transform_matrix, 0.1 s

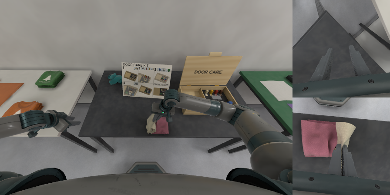R 446 -57 117, 2 25 -97, 6 97 25, 3. L 426 464 141, 42 0 -91, 53 82 24, 42. Base. Head 0 52. Camera 130 3 770, 61 0 -79, 0 -100 0
right matrix: -0.998 0.060 0.022 0.446 0.064 0.966 0.249 -0.057 -0.006 0.250 -0.968 0.117; gripper: 0.003
left matrix: -0.740 0.526 0.419 0.426 0.578 0.816 -0.004 0.464 -0.345 0.239 -0.908 0.141; gripper: 0.042
base: 0.000 0.000 0.000
head: 0.000 0.906

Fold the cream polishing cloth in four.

right matrix: -0.999 0.041 0.023 0.449 0.047 0.920 0.389 -0.082 -0.005 0.390 -0.921 0.112; gripper: 0.004
left matrix: -0.740 0.525 0.419 0.425 0.578 0.816 -0.003 0.464 -0.344 0.240 -0.908 0.141
